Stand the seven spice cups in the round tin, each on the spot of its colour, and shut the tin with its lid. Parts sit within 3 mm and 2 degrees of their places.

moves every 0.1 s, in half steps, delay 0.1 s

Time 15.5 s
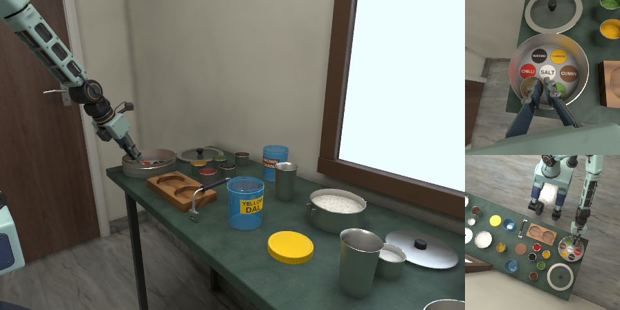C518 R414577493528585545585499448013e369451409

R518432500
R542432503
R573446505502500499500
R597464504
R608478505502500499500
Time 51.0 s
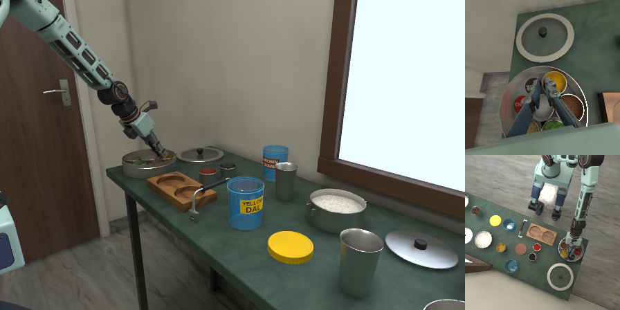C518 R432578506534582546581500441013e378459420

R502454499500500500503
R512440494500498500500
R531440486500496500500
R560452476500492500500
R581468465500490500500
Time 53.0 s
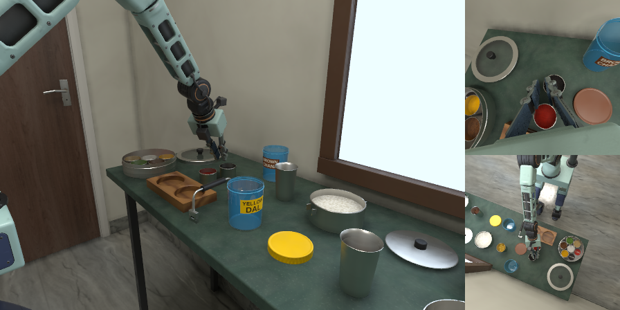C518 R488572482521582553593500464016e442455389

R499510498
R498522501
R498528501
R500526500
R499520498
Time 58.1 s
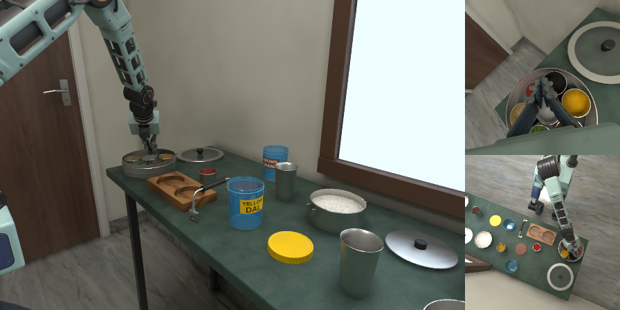C518 R422578512491582557599501515005e428460409

hold
hold
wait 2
R500476500
R502450499500500500503
R514436488496504500500
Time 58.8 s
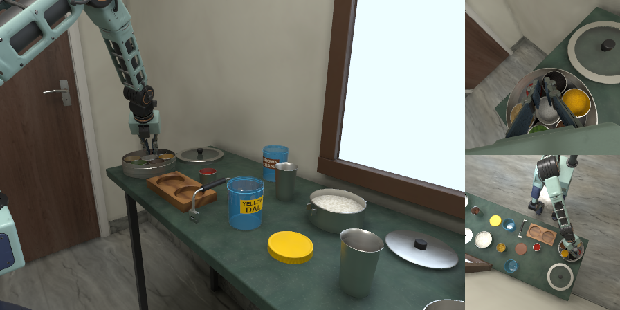C518 R422573512491582557599501515014e427457407

R532440474489508501500
R554454456483514502500
R572468440477518503500
R580484434472520503500
R584496432470524502500
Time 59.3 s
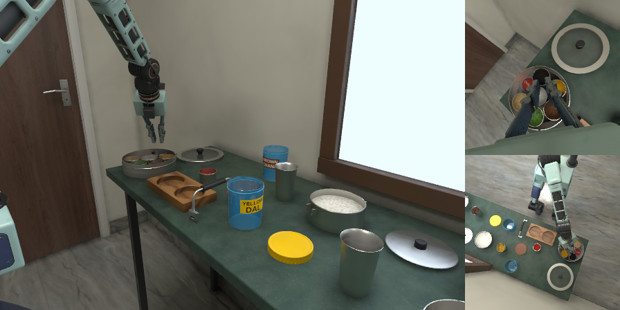C518 R435562501495589545600504502016e423449399

R583502430470524502500
R583504430471524504500
R584508432471524504500
R582512433470522502500
R582522433471522501500
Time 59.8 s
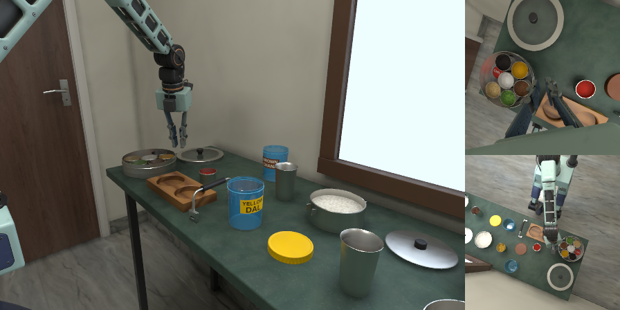C518 R458562482500598519598505479016e425451401

R572532438474520502500
R551540455479516502500
R530542475485512501500
R512530492
R503514496
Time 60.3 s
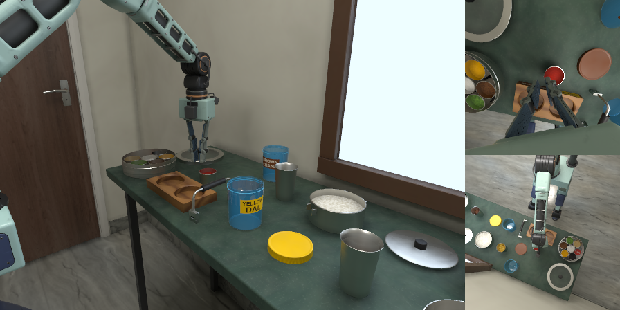C518 R473571470499600500593501464016e431460406

R499504498499500498500
hold
hold
R501510502
R501522502
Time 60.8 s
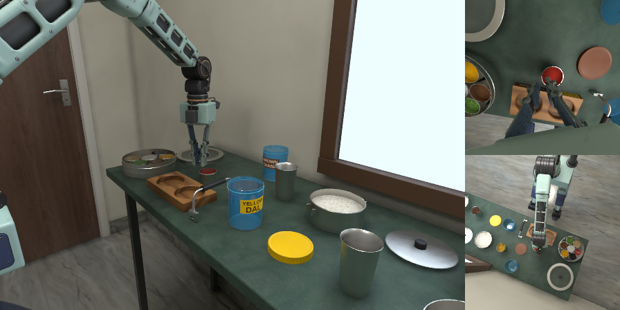C518 R473573470500600500593500464016e431460407

R501528502
R500524500
R499518498
R500512500
hold
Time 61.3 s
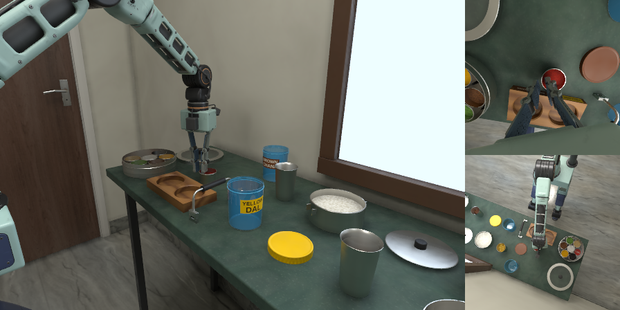C518 R473579470500600500593500464016e432463408

hold
R498498501500500500484
hold
R500500500
hold
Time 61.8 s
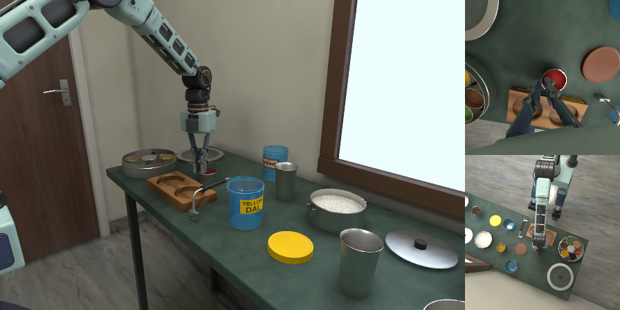C518 R473579470500600500593500464006e432463408

hold
hold
hold
hold
R500478500500496500500
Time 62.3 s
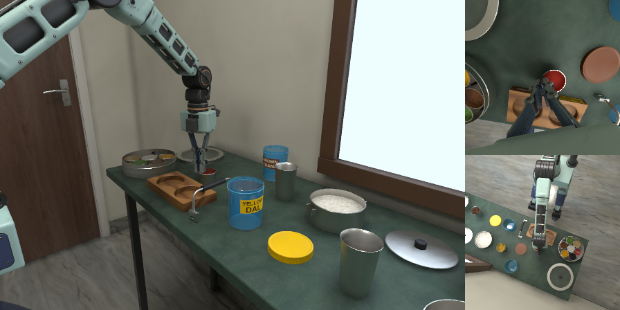C518 R473579470500600500593500464005e432463408

R495454503500490500500
R476436515502484499500
R456432527500478500500
R436442538498476501500
R423456547500476500500
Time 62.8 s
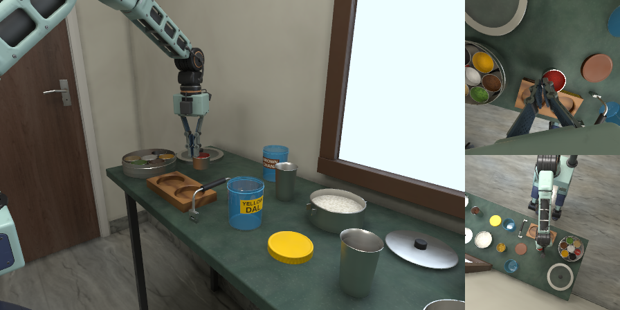C518 R464564475500600500598500479004e426456406

R414470551500474500500
R412478552500474500500
R412484552500474500500
R414486551501474502500
R410490551501474502500
